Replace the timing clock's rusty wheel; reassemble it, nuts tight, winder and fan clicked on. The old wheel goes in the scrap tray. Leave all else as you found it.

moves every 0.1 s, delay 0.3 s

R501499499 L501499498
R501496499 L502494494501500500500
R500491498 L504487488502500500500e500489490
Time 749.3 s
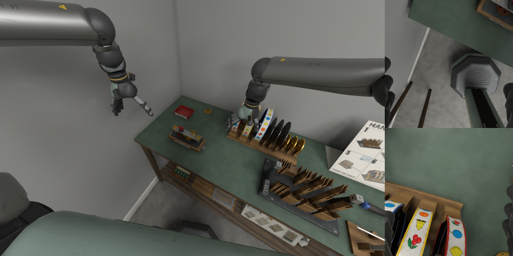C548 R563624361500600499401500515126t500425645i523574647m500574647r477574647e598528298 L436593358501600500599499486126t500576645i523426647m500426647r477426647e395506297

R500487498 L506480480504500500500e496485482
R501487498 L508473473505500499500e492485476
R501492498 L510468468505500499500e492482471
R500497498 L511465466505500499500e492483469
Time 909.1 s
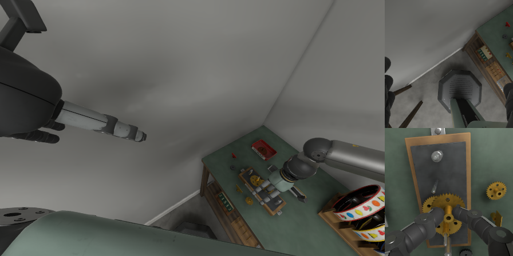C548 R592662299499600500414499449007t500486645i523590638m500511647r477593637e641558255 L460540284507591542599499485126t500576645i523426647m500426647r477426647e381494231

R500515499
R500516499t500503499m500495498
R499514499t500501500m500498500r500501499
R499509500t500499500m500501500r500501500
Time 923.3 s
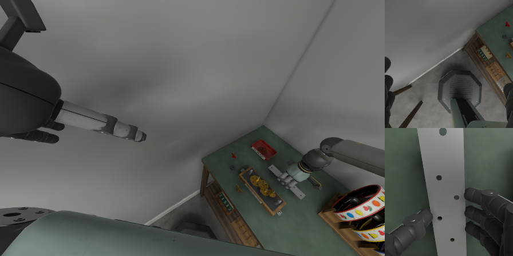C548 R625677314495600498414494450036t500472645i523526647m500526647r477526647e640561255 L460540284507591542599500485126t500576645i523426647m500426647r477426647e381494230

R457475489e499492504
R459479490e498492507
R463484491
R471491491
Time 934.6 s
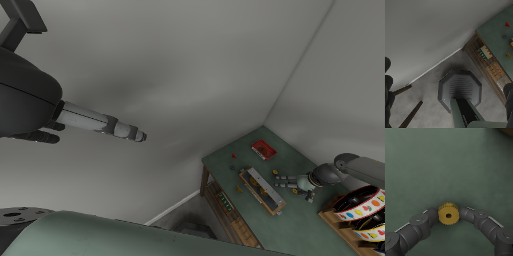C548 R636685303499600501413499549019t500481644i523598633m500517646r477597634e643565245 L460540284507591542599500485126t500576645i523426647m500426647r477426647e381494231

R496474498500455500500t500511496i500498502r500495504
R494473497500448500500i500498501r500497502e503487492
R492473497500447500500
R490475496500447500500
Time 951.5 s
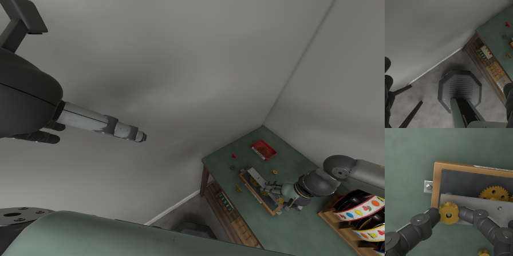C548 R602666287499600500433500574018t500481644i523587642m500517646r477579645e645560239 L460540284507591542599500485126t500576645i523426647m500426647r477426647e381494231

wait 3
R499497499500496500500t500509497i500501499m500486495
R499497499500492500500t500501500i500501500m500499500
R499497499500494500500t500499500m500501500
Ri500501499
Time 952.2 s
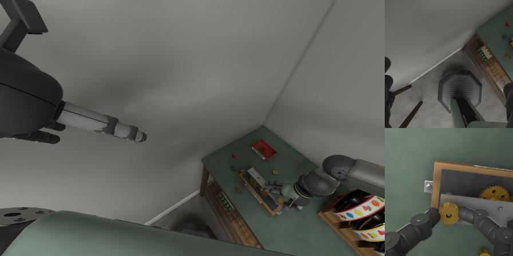C548 R602666287499600500432500574018t500481644i523587642m500517646r477579645e645559238 L460540284507591542599500485126t500576645i523426647m500426647r477426647e381494231

Rt500499499m500500499
Rt500499499m500501499r500502499
Rt500495500i500503499m500505500r500503499
Rt500492500i500509494m500507500r500513493
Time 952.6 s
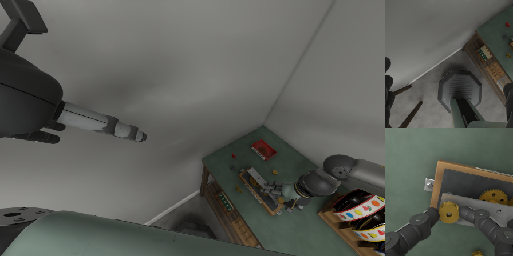C548 R602666287499600500427500568022t500479645i523586642m500519647r477579645e645559238 L460540284507591542599500485126t500576645i523426647m500426647r477426647e381494231

Rt500493500i500511492r500517489
R499500499t500496500i500509493r500515490
Ri500506495m500501500
Rr500506495
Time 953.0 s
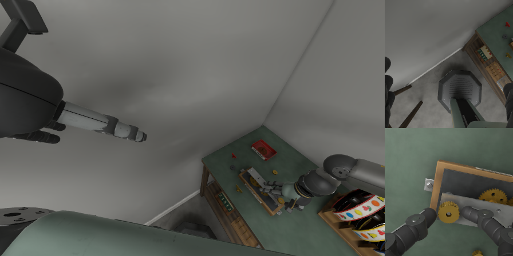C548 R602666287499600500427500569033t500474645i523592638m500525647r477590639e645559238 L460541284507591542599500485126t500576645i523426647m500426647r477426647e381494231

Ri500504497
Ri500505496r500504497
R500495500
R500488501500499500500i500504496
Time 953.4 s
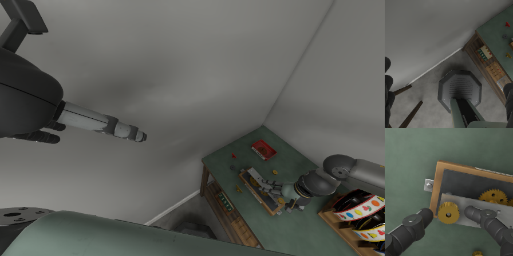C548 R602666287499600500427500569036t500472645i523595636m500526647r477597634e645559238 L460541284507591542599500485126t500576645i523426647m500426647r477426647e381494231

R503486507500498500500i500504496r500504496
R507489516500497500500
R512494527500496500500
R517498537500495500500e496497523
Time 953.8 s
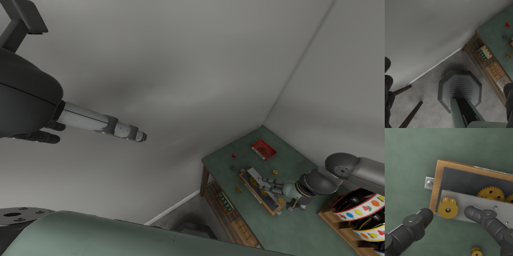C548 R603662288499600500426500567036t500472645i523598633m500526647r477600631e645559238 L460541284507591542599500485126t500576645i523426647m500426647r477426647e381494231

R520502544500494500500e494497528
R521506547501493500500e491498534
R521510546501493499500
R520513542501493499500
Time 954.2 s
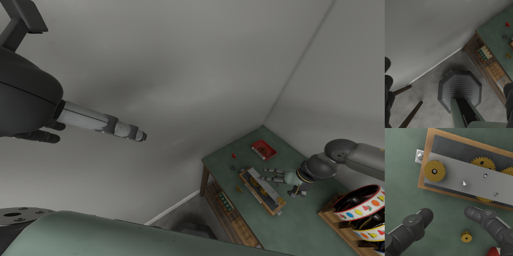C548 R610661304499600500421499562036t500472645i523598633m500526647r477602629e644557247 L460540284507591542599500486126t500576645i523426647m500426647r477426647e381493231

R516517536500494500500
R512519528500495500500
R509519519501496499500
R505517510501497499500
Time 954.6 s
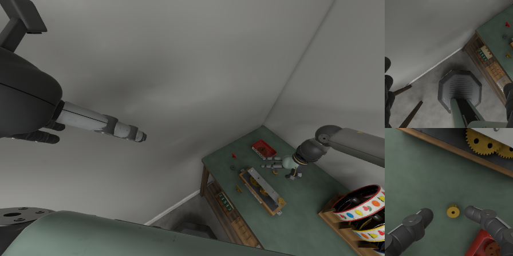C548 R618668322499600499416499554036t500472645i523598633m500526647r477603629e638559261 L460540284507591542599500485126t500576645i523426647m500426647r477426647e381494231

R502512504501498500500
hold
hold
R499499499
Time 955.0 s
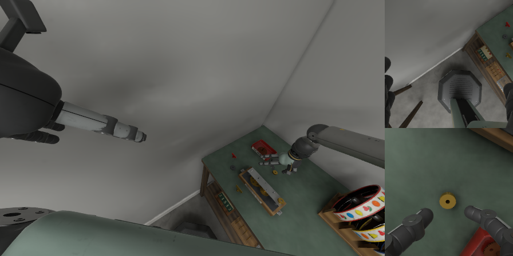C548 R620675328499600500413499550036t500472645i523598633m500526647r477603629e635562267 L460540284507591542599500485126t500576645i523426647m500426647r477426647e381494230

hold
R500503499
R501509500
R501514500
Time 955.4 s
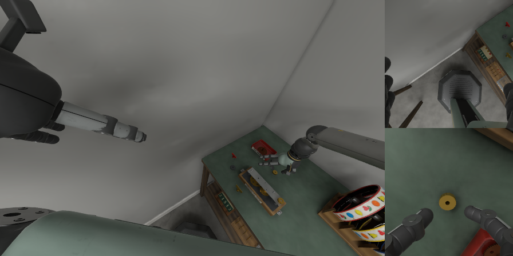C548 R621676328499600500413499549036t500472645i523598633m500526647r477603629e635563267 L460540284507591542599499485126t500576645i523426647m500426647r477426647e381494231

R500516500
R499513499t500503500m500497500
R499510498t500506500m500493500
R499506499t500510500m500490500
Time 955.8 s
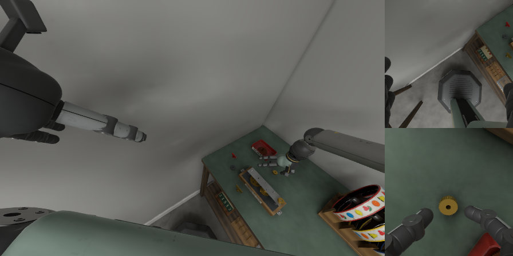C548 R621681329499600500413499549036t500472645i523598633m500526647r477603629e633566269 L460540284507591542599499485126t500576645i523426647m500426647r477426647e381494231

Rt500501500m500498499
Rt500505499i500503498m500492498r500497503
Rt500499500i500504496m500499500r500500501
Rt500505499i500503497m500492498r500498502
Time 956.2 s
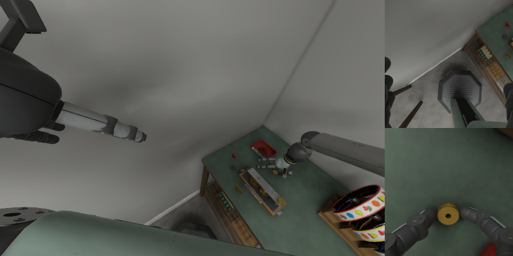C548 R621685328499600500413499549023t500479645i523598633m500519647r477603629e633568269 L460540284507591542599500485126t500576645i523426647m500426647r477426647e381494231

R500494500500495500500t500510497i500498501m500486495r500495504
R500487499500487500500t500513496i500494505m500482493r500493506
R498480499500475499500r500493505e502484501
R496474499500459499500t500512496i500494505m500483493r500495503e502478501
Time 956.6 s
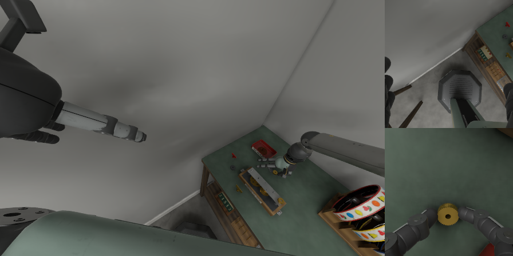C548 R621684329499600500412499547020t500479644i523601631m500516646r477599632e633567269 L460540284507591542599500485126t500576645i523426647m500426647r477426647e381494231

R494471499500448500500i500493505r500496503e503479498
R493473498500446500500i500493504m500482493r500493504e502480499
R489474498500444500500i500493504r500493504e501480500
R486475499500445500500i500493504r500496502
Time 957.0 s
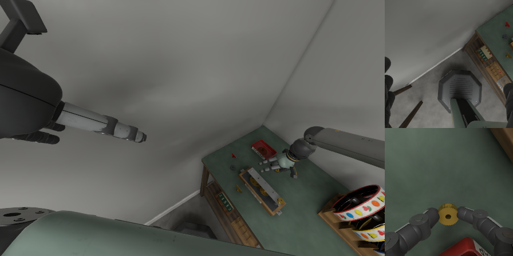C548 R620676328499600500400499503018t500480644i523594636m500516646r477591638e634562269 L460541284507591542599500485126t500576645i523426647m500426647r477426647e381494231

R483477498500444500500i500493504r500496502e501489499
R480480497500445500500i500493504r500495502
R477483497500445500500i500493503
R475486497500446500500i500495502r500495502
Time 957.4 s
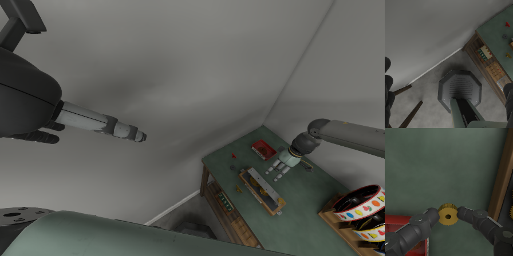C548 R615664328499600500438500422018t500480644i523585642m500516646r477585642e635552268 L460540284507591542599500486126t500576645i523426647m500426647r477426647e381494231

R474489497500445499500e495495508
R473492497500445500500
R472495496500445500500
R472497496500445500500
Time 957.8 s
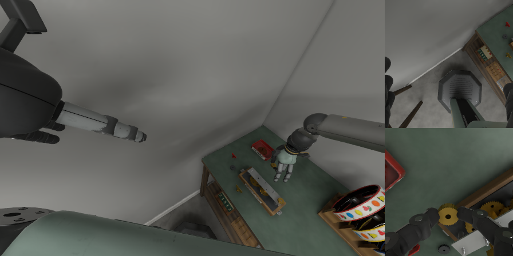C548 R606658327499600500505500400018t500480644i523578645m500516646r477580644e634549269 L460540284507591542599500485126t500576645i523426647m500426647r477426647e381494231

R472498497500444500500
R473500497500445500500e492503512
R473503496500445501500e490503513
R474506496500447501500
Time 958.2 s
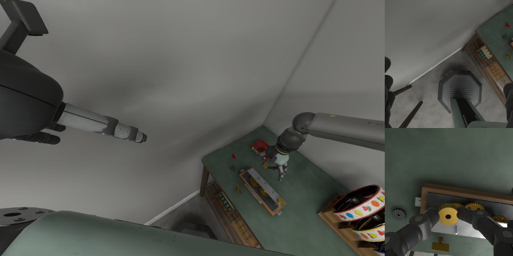C548 R593657325499600500583500444018t500480644i523578645m500516646r477579644e631546274 L460541284507591542599500485126t500576645i523426647m500426647r477426647e381494231

R478506497501454500500
R486508497501467500500
R493508498500481500500
R497504499500492500500
